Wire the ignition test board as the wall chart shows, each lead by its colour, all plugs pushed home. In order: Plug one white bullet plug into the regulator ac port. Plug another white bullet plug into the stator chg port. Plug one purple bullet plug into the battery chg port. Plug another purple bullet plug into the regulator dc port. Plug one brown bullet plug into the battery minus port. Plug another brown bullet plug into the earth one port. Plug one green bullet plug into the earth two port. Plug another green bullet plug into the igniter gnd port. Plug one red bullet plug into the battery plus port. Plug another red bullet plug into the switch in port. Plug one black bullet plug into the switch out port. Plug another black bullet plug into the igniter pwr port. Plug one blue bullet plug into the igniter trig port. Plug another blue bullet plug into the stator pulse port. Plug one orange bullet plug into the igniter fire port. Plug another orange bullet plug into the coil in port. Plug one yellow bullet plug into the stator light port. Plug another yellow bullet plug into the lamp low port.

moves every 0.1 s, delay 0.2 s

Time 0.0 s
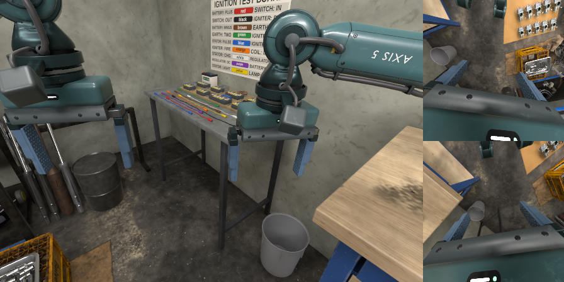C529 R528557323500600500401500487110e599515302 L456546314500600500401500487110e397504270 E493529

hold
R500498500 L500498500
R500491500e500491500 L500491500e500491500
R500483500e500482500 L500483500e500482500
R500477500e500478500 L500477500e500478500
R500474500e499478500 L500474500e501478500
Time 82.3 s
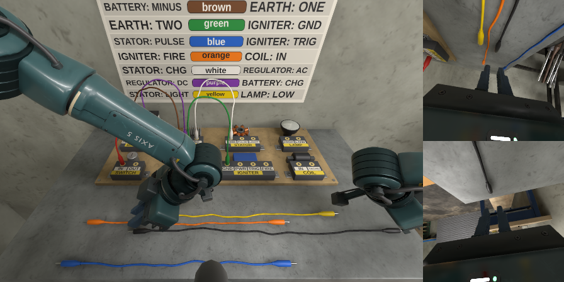C540 R610601308571571501499500600017e629528273 L462601308429571495508501400017e441516309 E500540

R499518500e499515505 L500518500
R500526500 L499526500
R500524500 L499524500
R499518500e498512505 L500518499
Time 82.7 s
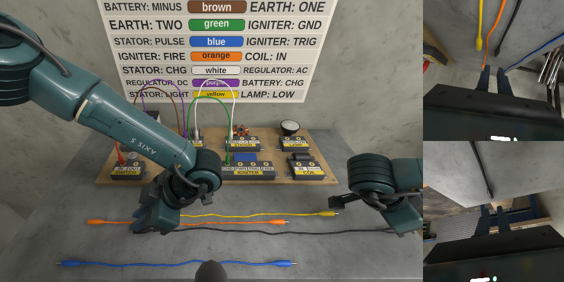C540 R610606308571571500499500600017e628531274 L462606308429571495508501400017e442519310 E500540

R500513500e501511501 L500514500
R501509500e500509500 L500510500
R500505500e500504500
Re499501501
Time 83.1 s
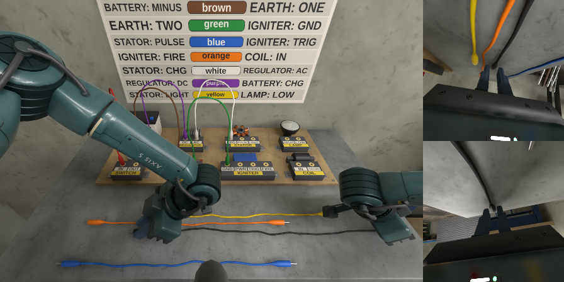C540 R610614308571571501499500600017e628537276 L462614308429570495508501400017e444526311 E500540

hold
R500500500500500500483 L500500500500500500483
hold
hold
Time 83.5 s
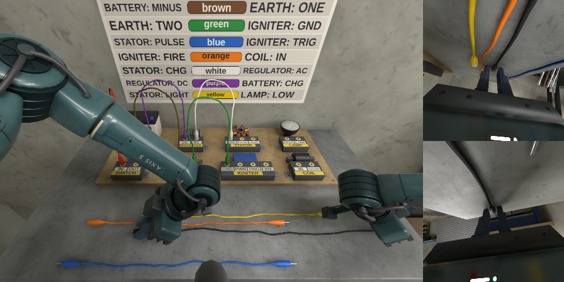C540 R610615308571571501499500600017e628538277 L462615308429571495508501400017e444526312 E500540

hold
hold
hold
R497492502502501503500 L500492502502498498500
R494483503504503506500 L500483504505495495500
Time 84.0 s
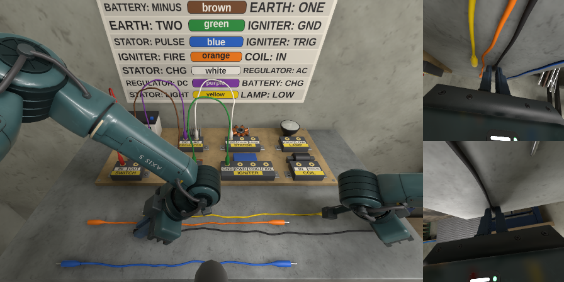C540 R610615308571571501499500600010e628537277 L462614308429571495508501400010e445526312 E500540

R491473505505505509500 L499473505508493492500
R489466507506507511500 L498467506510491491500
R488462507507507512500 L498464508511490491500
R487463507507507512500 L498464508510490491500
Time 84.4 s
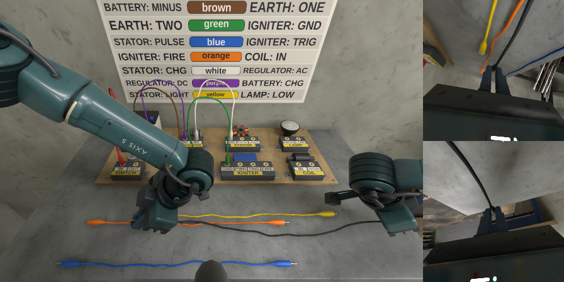C540 R607606310563578502505494600011e630535272 L461606310436577497516509402010e439520310 E500540

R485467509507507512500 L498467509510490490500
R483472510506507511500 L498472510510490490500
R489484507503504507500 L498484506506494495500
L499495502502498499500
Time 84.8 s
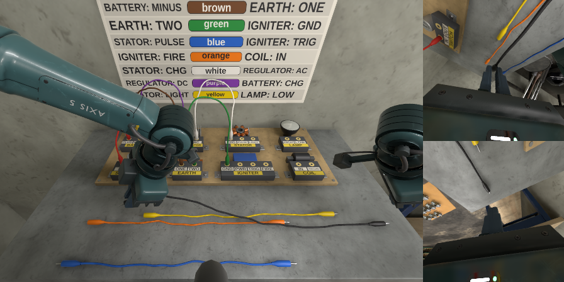C540 R601590314547588505518485597000e633532265 L461590313449586501533521408010e425508302 E500540

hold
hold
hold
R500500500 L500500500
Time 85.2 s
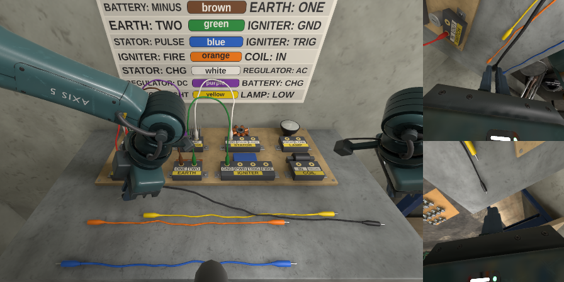C540 R599588315544590505520485597000e633531265 L460588314451587502537523410010e421505300 E500540

R500500500500500500517
R501502499498499497500
R501505499496498494500
R502509498494498491500
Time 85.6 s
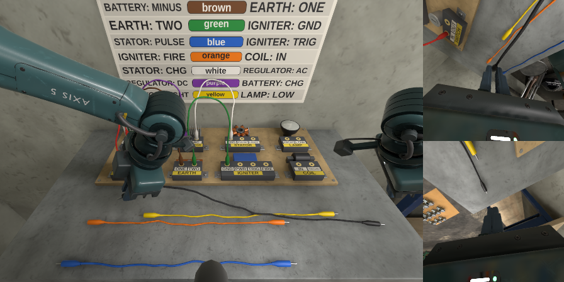C540 R599588315544590505520485597004e633531265 L460588314451587502537523410010e422505300 E500540

R504512497493497487500
R504517497492496486500
R504520497491496486500
R503520497493497489500
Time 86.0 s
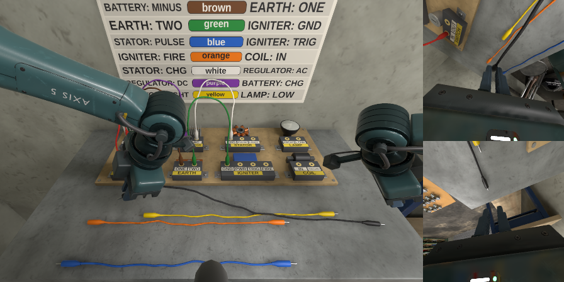C540 R600592314558581499514491599017e629530272 L460588314451587502537523410010e422505300 E500540

R502519498495498492500
R501512499
R500504500499500499500
hold
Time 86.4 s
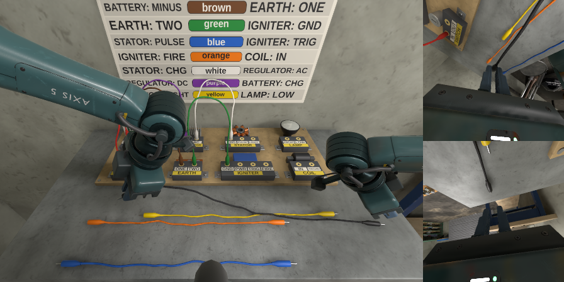C540 R601601313570571494510500600017e624533282 L460588314451587502537523410010e422505300 E500540

hold
R500513500
R500526500
R500527500
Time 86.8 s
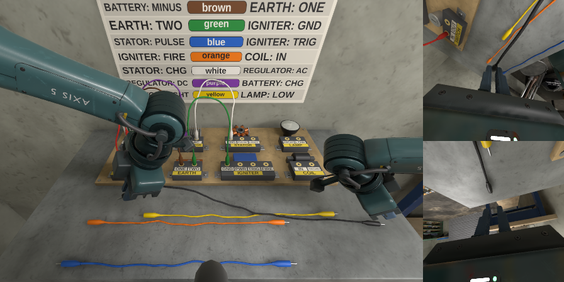C540 R601602313570571493510500600017e623533283 L460588314451587502537523410010e422505300 E500540

R500521500
R500516500e496504505
R500511500
R500506500
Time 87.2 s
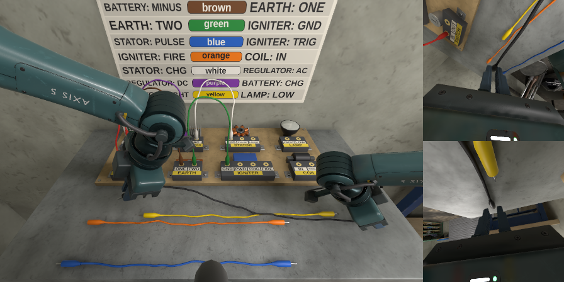C540 R601613313570571493510500600017e621538285 L460588314451587502537523410010e422505300 E500540

hold
R500500500
R500500500500500500483
hold
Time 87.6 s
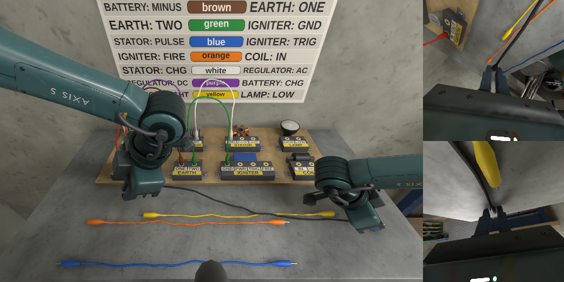C540 R601615313570571493510500600017e620538286 L460588314451587502537523410010e422505300 E500540

hold
hold
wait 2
R497491502502501503500 L500497501502498498500
R494480504504503506500 L499494503505496496500
